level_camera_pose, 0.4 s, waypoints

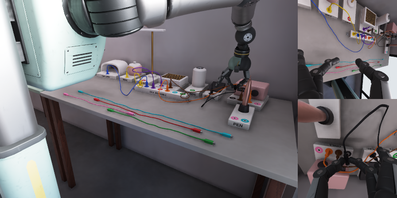R 409 293 858, 6 99 15, -90 -2 43, 6, tips 0 -14 144, 23 79 144, 0 10 146, -23 79 145. L -274 156 1056, 56 83 1, 73 -48 -48, 40, tips 0 30 145, 23 -103 129, 0 -28 146, -23 -103 129. Base. Camera 1180, 0 39 92, 100 1 0
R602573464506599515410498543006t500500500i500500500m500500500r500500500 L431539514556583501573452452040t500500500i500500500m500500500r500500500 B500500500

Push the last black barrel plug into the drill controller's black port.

R584559464505599515405500532000t500511496i500498501m500483492r500499500 Li500501500r500501500
